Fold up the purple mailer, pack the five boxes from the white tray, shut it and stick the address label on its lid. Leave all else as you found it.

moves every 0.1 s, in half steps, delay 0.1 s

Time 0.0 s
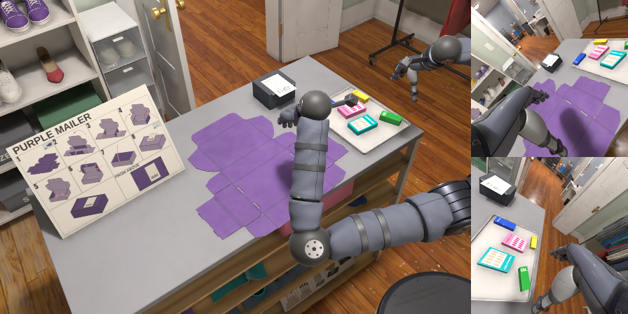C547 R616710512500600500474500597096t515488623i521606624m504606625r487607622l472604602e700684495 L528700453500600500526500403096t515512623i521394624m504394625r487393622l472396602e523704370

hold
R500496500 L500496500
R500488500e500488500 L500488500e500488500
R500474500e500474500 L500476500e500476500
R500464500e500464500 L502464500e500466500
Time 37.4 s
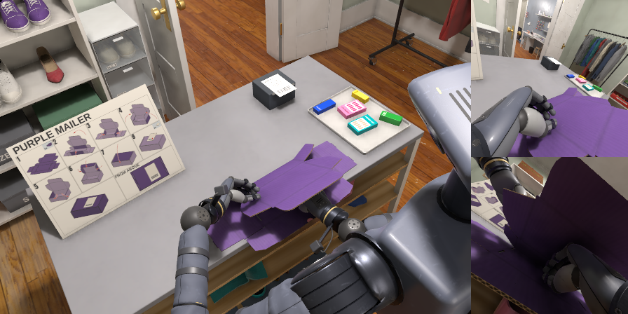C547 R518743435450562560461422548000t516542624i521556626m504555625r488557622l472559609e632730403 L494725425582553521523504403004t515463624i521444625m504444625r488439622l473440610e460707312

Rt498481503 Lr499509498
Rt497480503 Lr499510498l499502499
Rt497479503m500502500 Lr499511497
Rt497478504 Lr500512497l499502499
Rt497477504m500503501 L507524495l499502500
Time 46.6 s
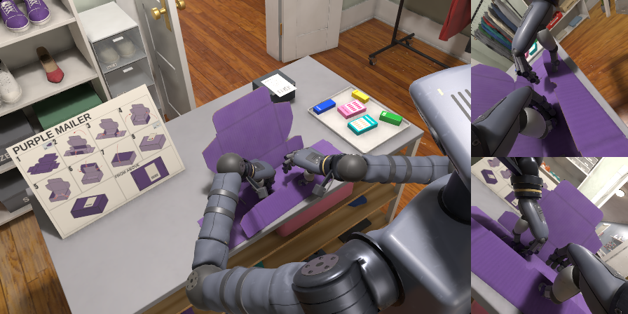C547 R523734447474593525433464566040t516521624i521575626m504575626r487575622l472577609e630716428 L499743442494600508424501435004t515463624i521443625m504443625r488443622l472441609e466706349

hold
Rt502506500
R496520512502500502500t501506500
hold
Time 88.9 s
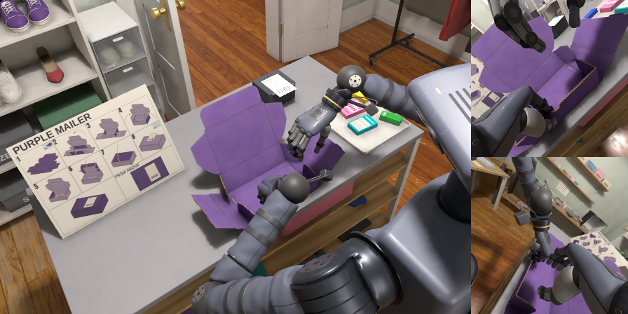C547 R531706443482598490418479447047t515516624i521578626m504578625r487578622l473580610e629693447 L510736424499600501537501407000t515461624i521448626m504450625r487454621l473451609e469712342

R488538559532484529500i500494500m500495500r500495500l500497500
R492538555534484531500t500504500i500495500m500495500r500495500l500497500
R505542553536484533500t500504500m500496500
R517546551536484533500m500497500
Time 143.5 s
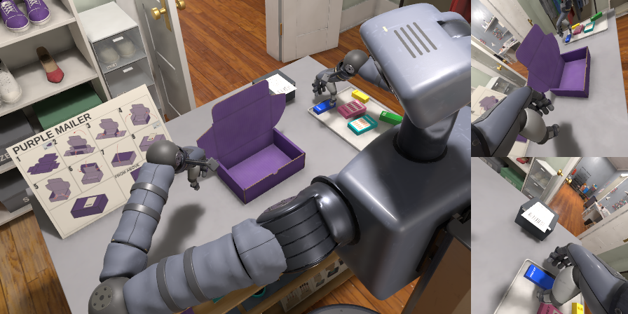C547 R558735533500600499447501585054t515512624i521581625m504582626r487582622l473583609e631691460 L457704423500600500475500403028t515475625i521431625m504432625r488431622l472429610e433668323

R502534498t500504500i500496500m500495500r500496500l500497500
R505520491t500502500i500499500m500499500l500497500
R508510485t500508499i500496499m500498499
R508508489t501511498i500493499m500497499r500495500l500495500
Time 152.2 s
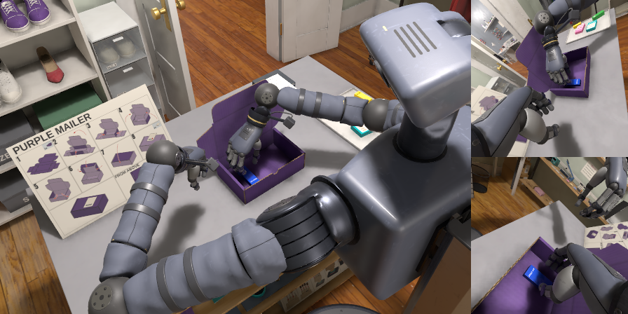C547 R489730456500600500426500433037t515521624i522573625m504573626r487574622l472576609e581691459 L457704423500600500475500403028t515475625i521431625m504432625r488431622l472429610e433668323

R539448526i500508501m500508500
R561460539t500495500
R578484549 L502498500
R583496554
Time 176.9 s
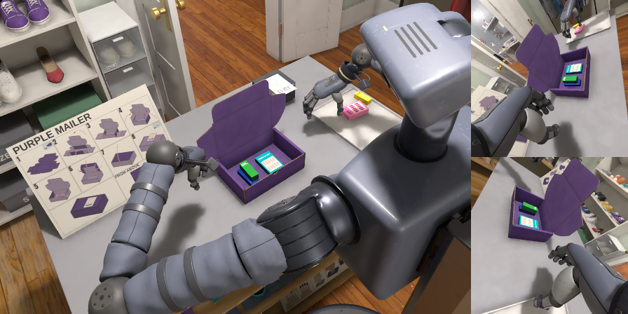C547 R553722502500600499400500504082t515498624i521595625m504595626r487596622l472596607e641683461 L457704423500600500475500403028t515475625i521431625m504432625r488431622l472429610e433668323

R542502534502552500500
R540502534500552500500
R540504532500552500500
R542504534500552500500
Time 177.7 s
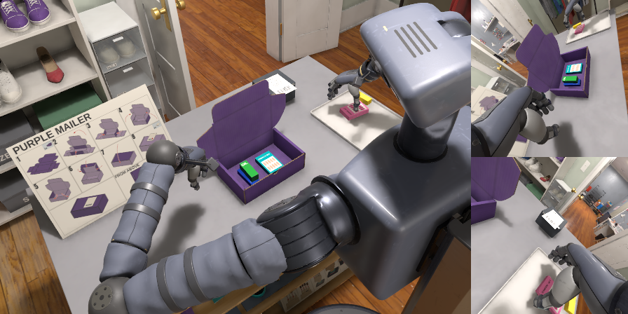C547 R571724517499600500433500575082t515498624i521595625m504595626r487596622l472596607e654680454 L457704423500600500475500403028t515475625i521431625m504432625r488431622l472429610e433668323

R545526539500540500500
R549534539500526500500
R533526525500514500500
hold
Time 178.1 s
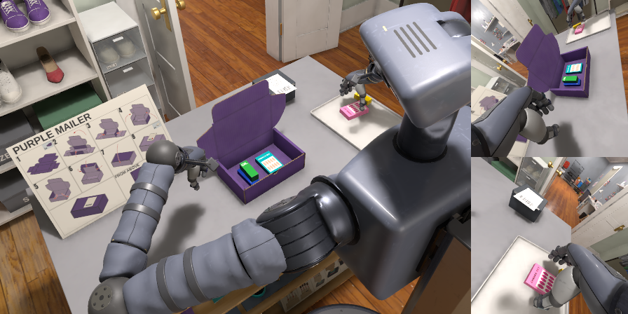C547 R581730525500600499455500589082t515498624i521595625m504595626r487596622l472596607e655682452 L457704423500600500475500403028t515475625i521431625m504432625r488431622l472429610e433668323

hold
hold
hold
R503538505500506498500
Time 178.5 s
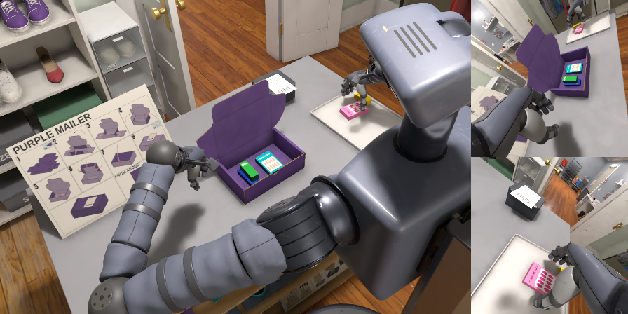C547 R581730525500600500456500590082t515498624i521595625m504595626r487596622l472596607e655682452 L457704423500600500475500403028t515475625i521431625m504432625r488431622l472429610e433668323

R507570509500510498500
R505564505500506500500
R502536502
R500516500
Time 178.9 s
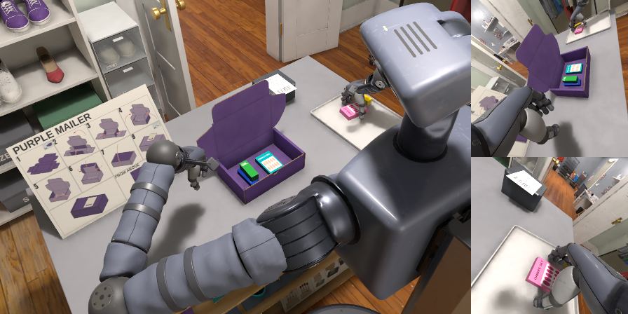C547 R582741526500600500460500592082t515498624i521595625m504595626r487596622l472596607e653686451 L457704423500600500475500403028t515475625i521431625m504432625r488431622l472429610e433668323

hold
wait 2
Rt500505500i500495500m500495500r500496500l500496502
hold
Rt500505500r500496500l500496502
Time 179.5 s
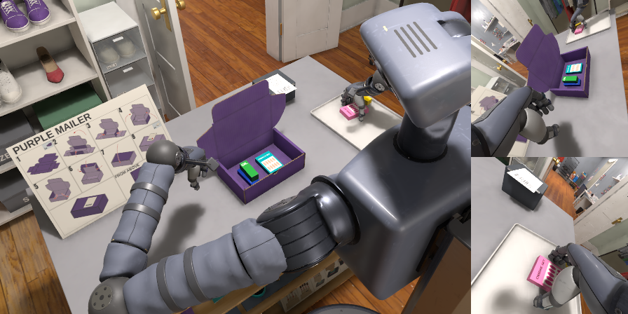C547 R582743526500600500460500592080t515499624i521594626m504595626r487595622l472595607e652687450 L457704423500600500475500403028t515475625i521431625m504432625r488431622l472429610e433668323

Rt500505500i500495500m500495500r500496500l501497501
Rt499505500m500495500r500496500l501496501
Rt499505500i500495500m500495500r500496500l500495501
Rt500504500i500495500m500495500r500496500l499497500
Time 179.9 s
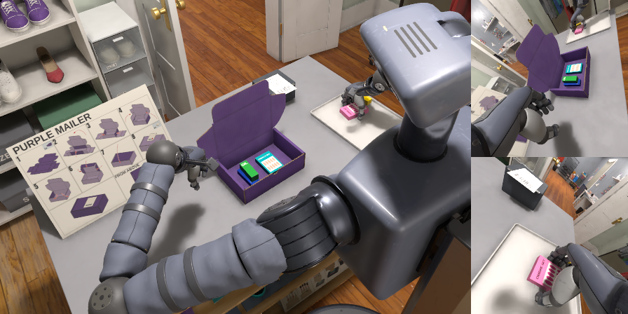C547 R582743526500600500460500592067t515506624i521587625m504588626r488590622l473589609e652687450 L457704423500600500475500403028t515475625i521431625m504432625r488431622l472429610e433668323

Rt500504500i500495500m500495500r500496500l499500499
Rt500504500i500495500m500495500r500495500l499503498
Rt500504500i500495500m500495500r500495500l499504498
Rt500504500i500495500m500495500r500495500l499504498
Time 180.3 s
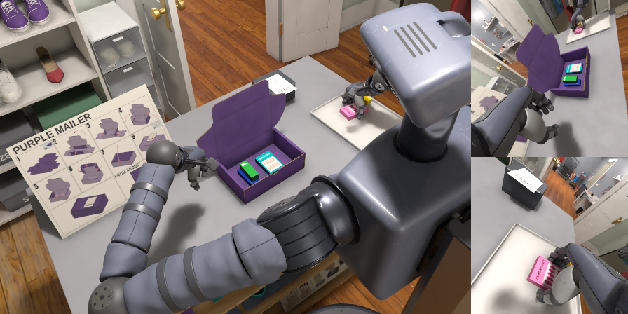C547 R582743526500600500460500592056t515511624i521582625m504582626r488585622l473582611e652687450 L457704423500600500475500403028t515475625i521431625m504432625r488431622l472429610e433668323

Rt500499500i500495500m500495500r500495500l499508498
Rt500504500i500499500m500499500r500493500
Rt501512499i500497499m500499499
Rt501520498i500494499m500498499r500498499
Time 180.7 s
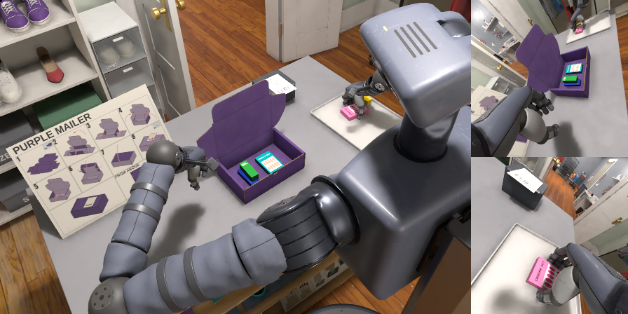C547 R582743526500600500460500592053t515510624i521578626m504578626r488578622l473588610e652687450 L457704423500600500475500403028t515475625i521431625m504432625r488431622l472429610e433668323

Ri500493499m500497499r500497499
Rt500519497i500490499m500494499
Rt499518497r500497500
hold
hold
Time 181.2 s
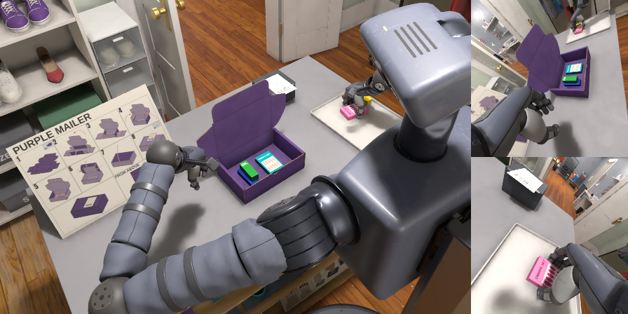C547 R582743526500600500460500592050t516514624i521578625m504579625r487578622l472590609e652687450 L457704423500600500475500403028t515475625i521431625m504432625r488431622l472429610e433668323

R500456498500496500500e513476508
R497416495500488500500e520458515
R486418488500470500500
R469442475500454500500
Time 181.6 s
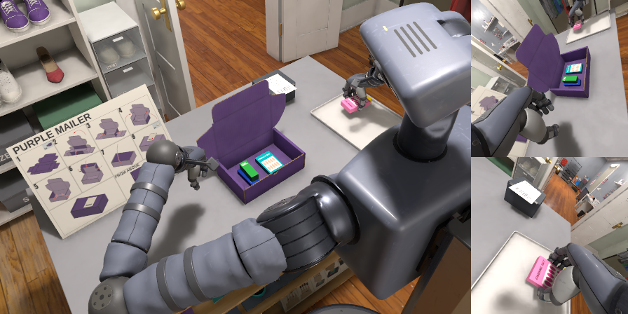C547 R582731526500600500454500589050t516514624i521578625m504579625r487579622l472590609e654683452 L457704423500600500475500403028t515475625i521431625m504432625r488431622l472429610e433668323

R458464466500446500500
R451484461498446500500
R447492458498446500500
R446494456500446502500
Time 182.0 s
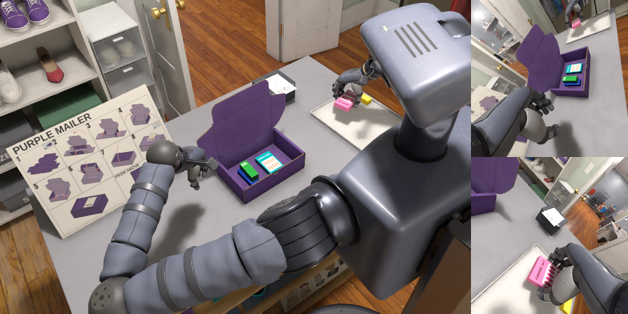C547 R572725518501600500423500564050t516514624i521578625m504579625r487579622l472590609e655679454 L457704423500600500475500403028t515475625i521431625m504432625r488431622l472429610e433668323

R448496454500446502500
R448494456500446500500
R447494458498444500500
R447494458498444500500
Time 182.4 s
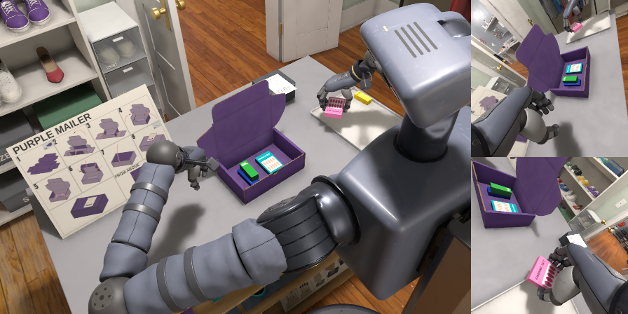C547 R560724508500600500404500527050t516514624i521578625m504579625r487579622l472590609e649681457 L457704423500600500475500403028t515475625i521431625m504432625r488431622l472429610e433668323

R446494456500446500500
R446496456500446500500t498518497r501496499
R448494456500446502500
R448494456500446502500
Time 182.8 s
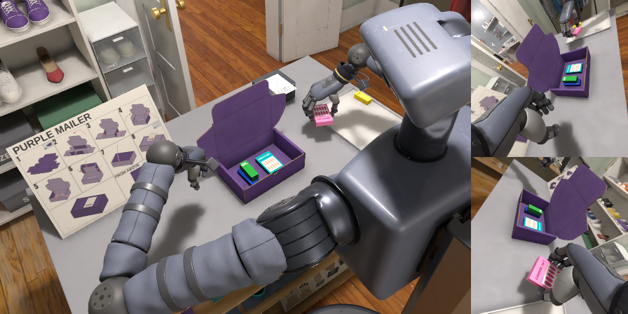C547 R548723499500600500401500485050t515514624i521578625m504579625r487578622l472590609e638683462 L457704423500600500475500403028t515475625i521431625m504432625r488431622l472429610e433668323

R448494456500446500500
R444496456498448500500
R434496450498462500500
R423498445500480500500
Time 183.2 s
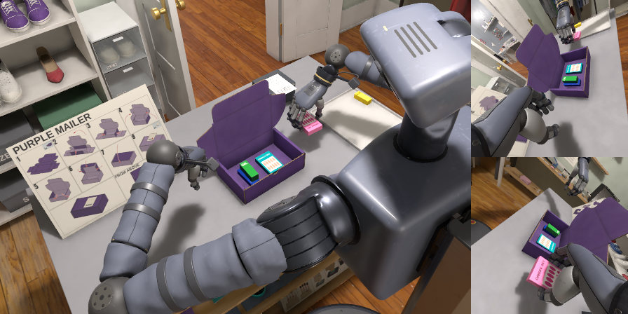C547 R536722489500600500415500448050t514514624i521578625m504579625r488579622l472590609e624685466 L457704423500600500475500403028t515475625i521431625m504432625r488431622l472429610e433668323

R418500440502492500500
R412502437500498500500
R410508439
R415520444e437510491
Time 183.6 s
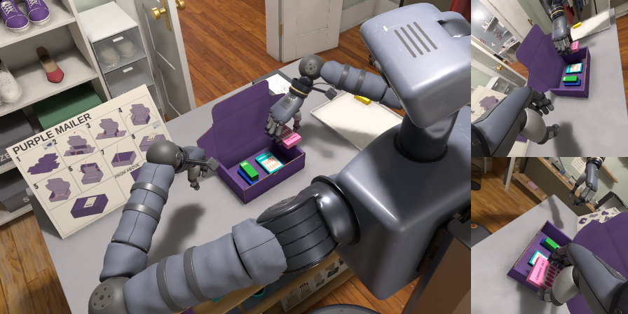C547 R517722476500600500418500442050t514514624i521578625m504579625r488579622l472590609e609687466 L457704423500600500475500403028t515475625i521431625m504432625r488431622l472429610e433668323

R441554461
R473582480t500518497i499491499r500497500
R493570493
R502540498
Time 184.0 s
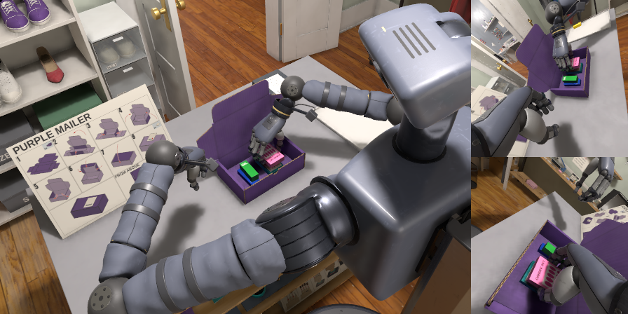C547 R506735468501600499418500442050t514514624i521578625m504579625r488579622l472590609e599692463 L457704423500600500475500403028t515475625i521431625m504432625r488431622l472429610e433668323

R502518500
hold
hold
hold
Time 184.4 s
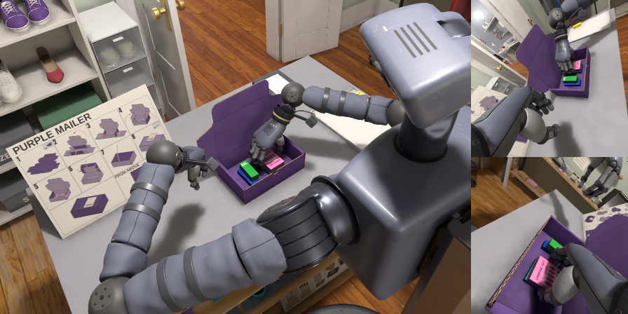C547 R506738468500600500418500443050t514514624i521578625m504579625r487579622l472590609e599694461 L457704423500600500474500403028t515475625i521431625m504432625r488431622l472429610e433668323

hold
hold
R502498500
hold
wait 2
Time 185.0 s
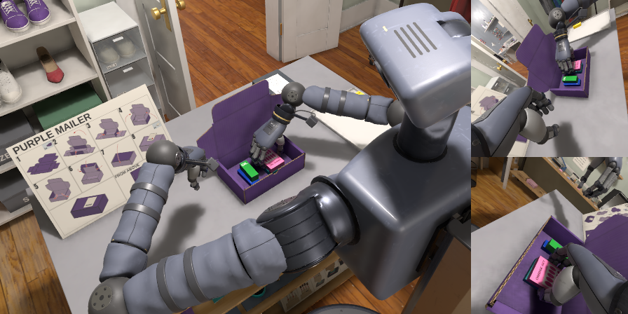C547 R506738468500600500418500443050t514514624i521578625m504579625r487579622l472590609e599694461 L457704423500600500475500403028t515475625i521431625m504432625r488431622l472429610e433668323

Rt500509499i500495499m500497499r500498500
Rt500501500i500499500m500499500r500499500
Rt500499500i500502500m500502500r500502500l500501499
Rt500498500i500503500m500503500r500503500l500503499
Rt500497500i500504500m500504500r500505500l500504498
Rt500496500i500505500m500504500r500505500l500505498
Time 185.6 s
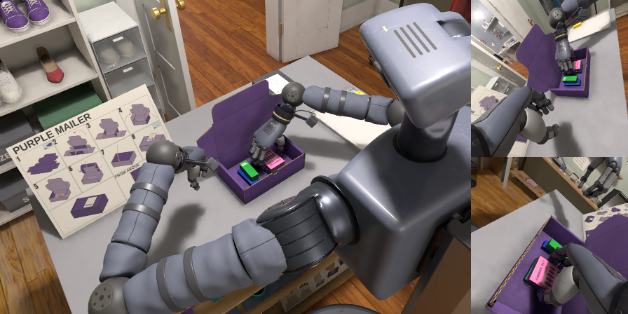C547 R506738468500600500418500443054t514511624i521580625m504581625r487581622l473590609e599694461 L457704423500600500475500403028t515475625i521431625m504432625r488431622l472429610e433668323

Rt500498500l500502499
Rm500502500l499500500
Rl500498501
Rl499500500
Rl500498500
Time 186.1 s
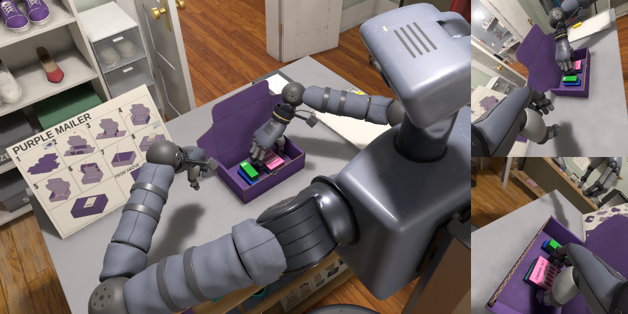C547 R506738468500600500418500443061t514509624i521585625m504585625r487585622l473589609e599694461 L457704423500600500475500403028t515475625i521431625m504432625r488431622l472429610e433668323

hold
Rt501500500l500499500
R500478500t501502500i500499500m500499500r500496500l499498499
R500438500t501508500i500496500m500498500
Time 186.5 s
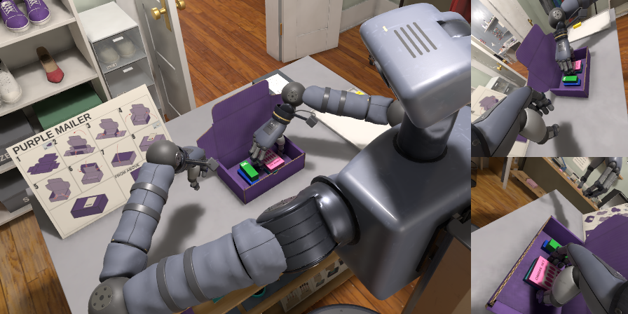C547 R506738468500600500418500443061t515509624i521585625m504585625r487585622l474584611e599694461 L457704423500600500475500403028t515475625i521431625m504432625r488431622l472429610e433668323

R515422510t500502500i500499500m500499500
R539434524t500508500i500495500m500497500
R561456537t500499500i500498500
R574478547t500505500i500497500m500498500
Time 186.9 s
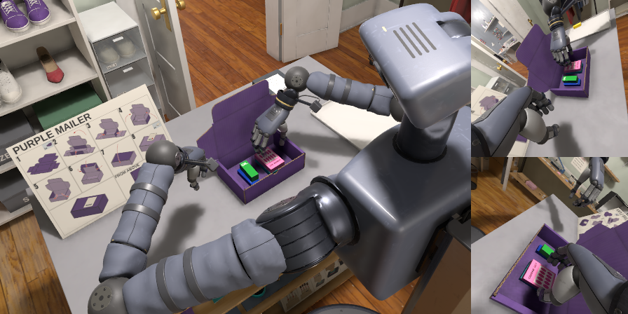C547 R510724471500600500418500443054t515513624i521582625m504583625r487582622l472583609e602689465 L457704423500600500475500403028t515475625i521431625m504432625r488431622l472429610e433668323

R580492550t500497500i500501500
R580494550
R579496556i500501500
R578502566
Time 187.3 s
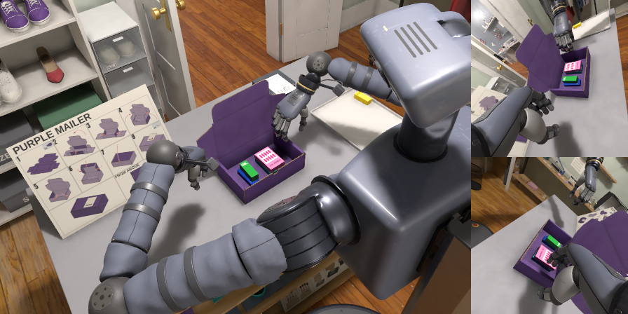C547 R527721481500600500418500443052t515514624i521581625m504581625r487582622l472583609e615686466 L457704423500600500474500403028t515475625i521431625m504432625r488431622l472429610e433668323

R568504564500510498500e546482501
R550502547500530500500e549486497
R535500535500544500500
R530502529500552500500
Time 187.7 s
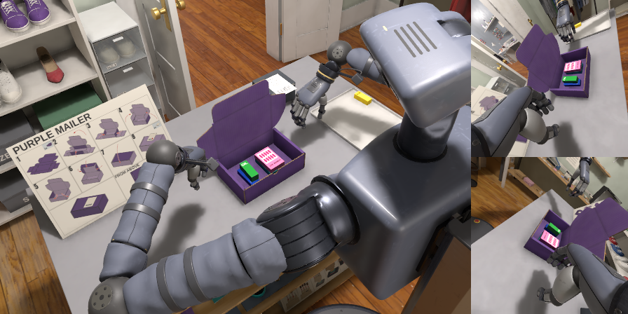C547 R542721494500600500413500452053t515513624i521581625m504581625r487582622l472583609e626683466 L457704423500600500475500403028t515475625i521431625m504432625r488431622l472429610e433667323

R529502526500554500500
R529500526500552500500
R529500526500552500500
R527502526502554500500
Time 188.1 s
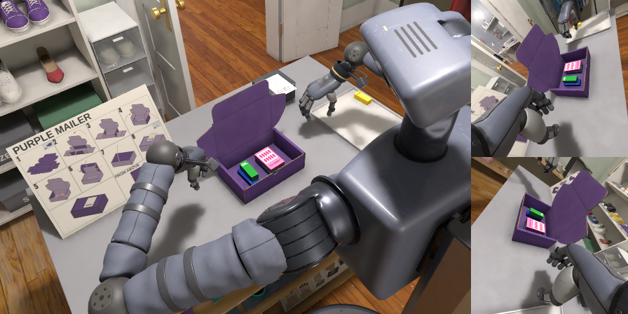C547 R548722500500600499401500489053t515513624i521581625m504581625r487582622l472583609e637683463 L457704423500600500475500403028t515475625i521431625m504432625r488431622l472429610e433667323

R529502526502554498500
R529500526500552500500
R528500528500552500500
R529502526500554500500
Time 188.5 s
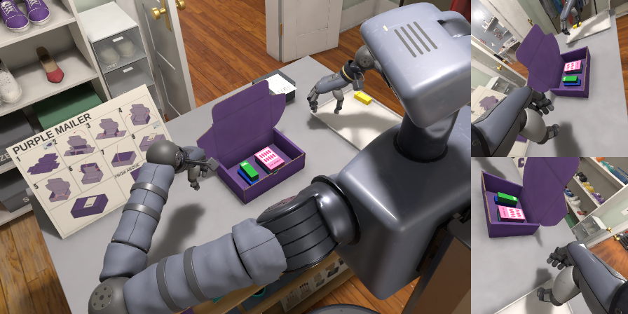C547 R555722506500600500405500530053t515513624i521581625m504581625r487582622l472583609e645682459 L457704423500600500475500403028t515475625i521431625m504432625r488431622l472429610e433667323

R529502526500554500500
R527502526500552500500
R528500528500552500500
R529502526500554500500
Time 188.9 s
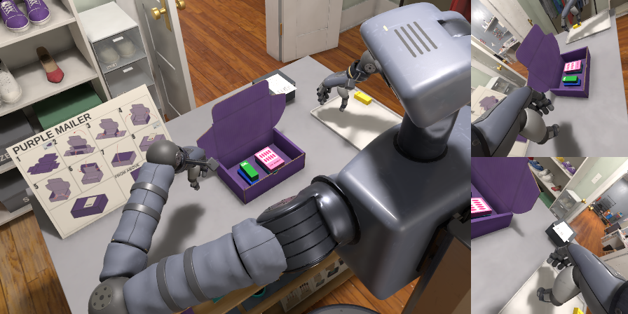C547 R561722512500600500424500565053t515513624i521581625m504581625r487582622l472583609e649682457 L457704423500600500475500403028t515475625i521431625m504432625r488431622l472429610e433668323

R529502526500554498500
R527502526500554498500
R526500528500554500500
R526502528500552500500
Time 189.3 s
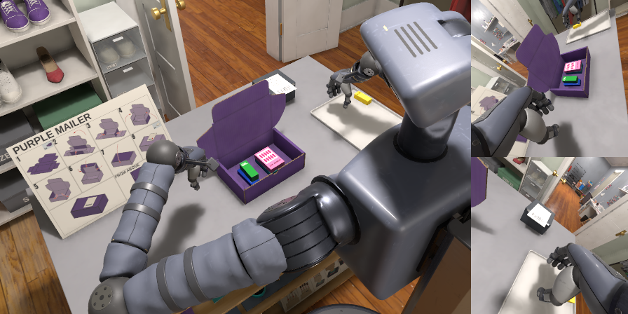C547 R567722518500600500457500590053t515513624i521581625m504581625r487582622l472583609e648684456 L457704423500600500475500403028t515475625i521431625m504432625r488431622l472429610e433667323

R529502526500552498500
R529502526500554498500
R527500526500554500500e472508510
R527502526500552500500
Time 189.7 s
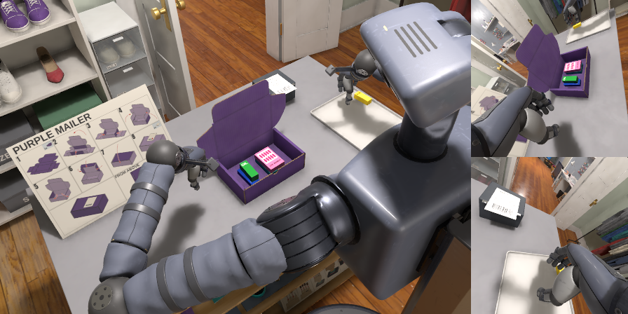C547 R574723524500600500496500600053t515513624i521581625m504581625r487582622l472583609e643687457 L457704423500600500475500403028t515475625i521431625m504432625r488431622l472429610e433667323

R528502528500552498500
R528502528500552498500
R526502528500552500500
R527506526500554500500
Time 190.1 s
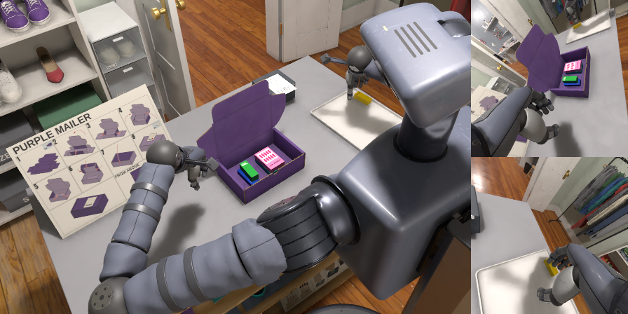C547 R580723530500600500536500593053t515513624i521581625m504581625r487582622l472583609e636689459 L457704423500600500475500403028t515475625i521431625m504432625r488431622l472429610e433668323

R527506526500554498500
R527508526500552498500
R536512533500544498500
R550522547500528500500
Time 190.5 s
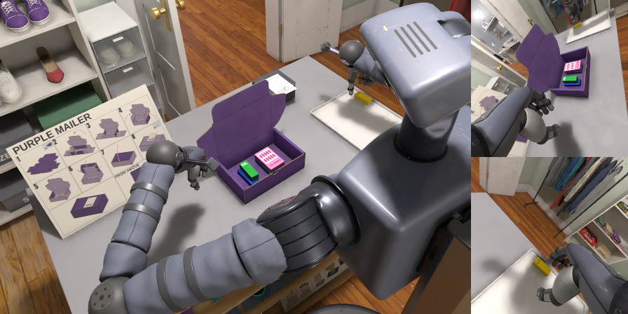C547 R586725536500600500570500571053t515513624i521581625m504581625r487582622l472583609e626690462 L457704423500600500475500403028t515475625i521431625m504432625r488431622l472429610e433668323

R546522543500512500500e499486510
R523510521502504500500
R505502505
hold
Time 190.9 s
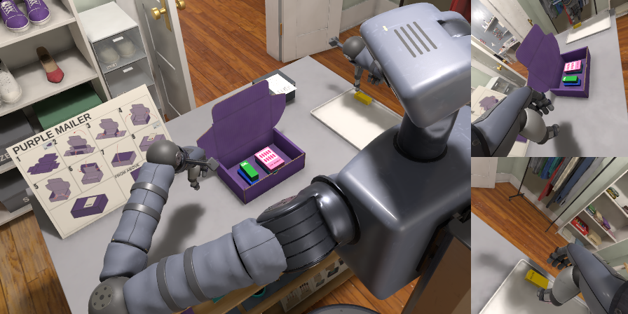C547 R594728544499600500579501561054t515513624i521581625m504581625r487582622l472583609e623687464 L457704423500600500475500403028t515475625i521431625m504432625r488431622l472429610e433668323

hold
hold
R500536500500496500500
R500568500500494500500
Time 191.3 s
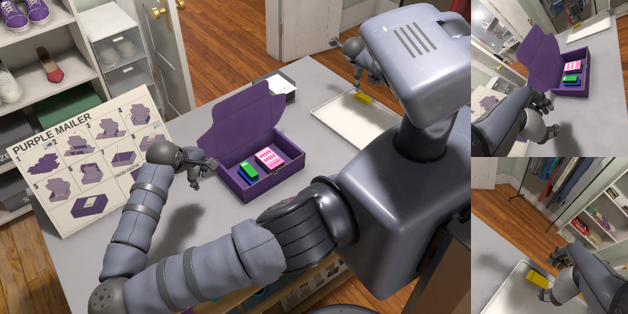C547 R594728544500600500579500561054t515513624i521581625m504581625r487582622l472583609e624687464 L457704423500600500475500403028t515475625i521431625m504432625r488431622l472429610e433668323

R500562500
R498536500500498500500
R498516498
hold
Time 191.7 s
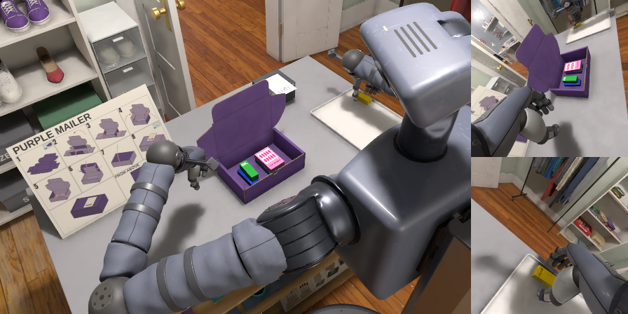C547 R594740544500600500578500563054t515513624i521581625m504581625r487582622l472583609e622691462 L457704423500600500475500403028t515475625i521431625m504432625r488431622l472429610e433668323

hold
Rt500504500i500496500m500496500r500496500l500496500
Rt500505500i500495500m500495500r500495500l500495500
Rt500505500i500495500m500495500r500495500
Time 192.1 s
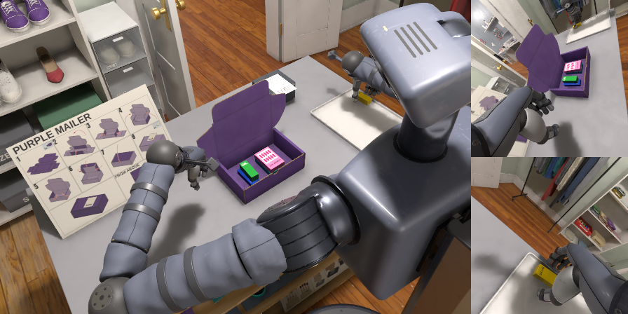C547 R594741544500600500577500563050t515514624i521579625m504579625r487580622l472581609e622691462 L457704423500600500475500403028t515475625i521431625m504432625r488431622l472429610e433668323

R500500500t500504500i500495500m500495500r500495500l500495500
Rt500504500i500495500m500495500r500494500l500495500
Rt500504500i500495500m500495500r500494500l500495500
Rt500504500i500495500m500495500r500494500l500495500
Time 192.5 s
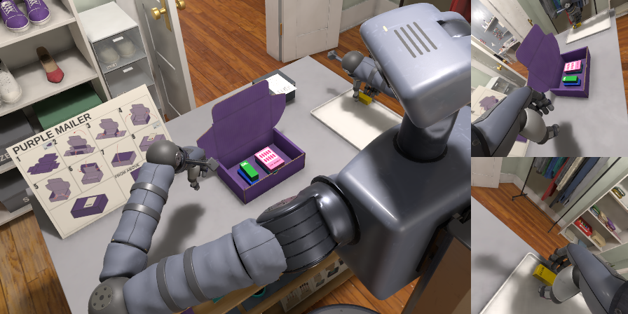C547 R594741544500600500577500563039t515520624i521573625m504573625r487573622l472575609e622691462 L457704423500600500475500403028t515475625i521431625m504432625r488431622l472429610e433668323

Rt500504500i500495500m500499500r500494500l500495500
Rt500504500i500495500m500501500r500494500l500495500
Rt500504500i500499500r500494500l500495500
Rt499505500r500494500l500495500
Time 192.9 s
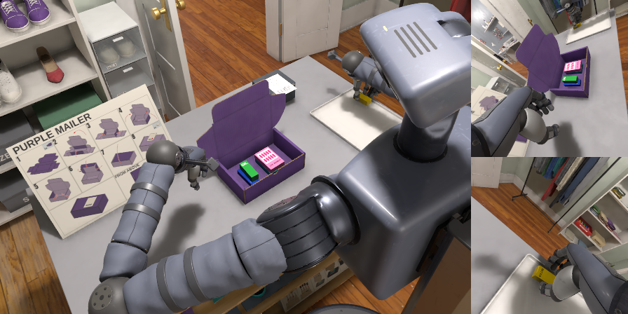C547 R594741544500600500577500563031t516524625i521568626m504572626r487565622l472569609e622691462 L457704423500600500475500403028t515475625i521431625m504432625r488431622l472429610e433668323

Rt499505500r500494500l500495500
Rt500505500r500494500l500495500
Rt500505500r500494499l500494500
Rt500504498i500497499m500498499r500505499l500503500
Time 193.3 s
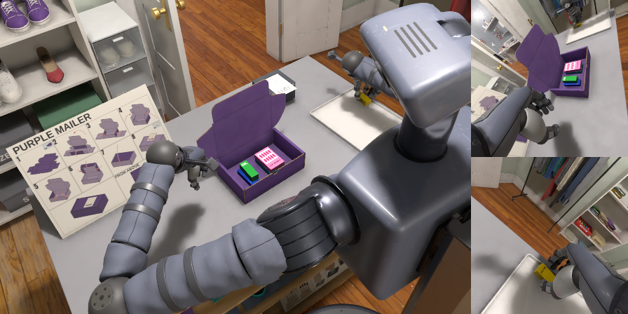C547 R594741544500600500577500563027t515529625i521568626m504573626r487559622l472562609e622691462 L457704423500600500475500403028t515475625i521431625m504432625r488431622l472429610e433668323

Rt500510497i500493499m500496499
Rt501516495i500490498m500495499
Ri500489498
Rt502514496i500488497m500496499r501498499l500499500
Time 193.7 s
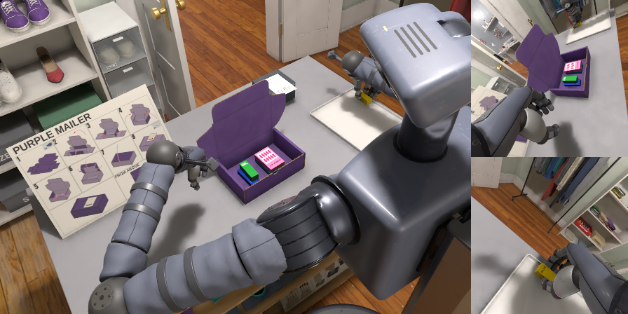C547 R594741544500600500577500563021t514533624i521568626m504570625r487565622l472566609e622691462 L457704423500600500475500403028t515475625i521431625m504432625r488431622l472429610e433668323

Ri500487497m500495499
hold
Rt503514496m500498500
hold
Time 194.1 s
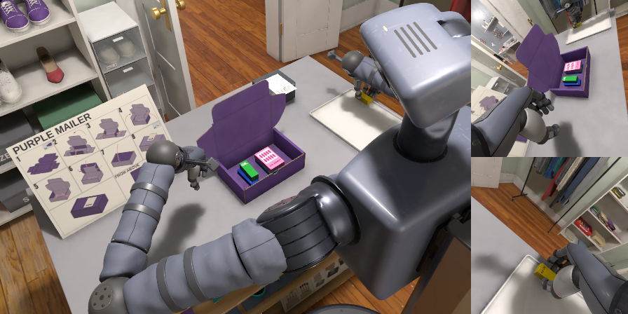C547 R594741544500600500577500563020t514532624i522567626m504567625r488565621l472565609e622691462 L457704423500600500475500403028t515475625i521431625m504432625r488431622l472429610e433668323

R500494500
R498456500500498500500
R495418495500494500500
R475418474500476500500e532482504
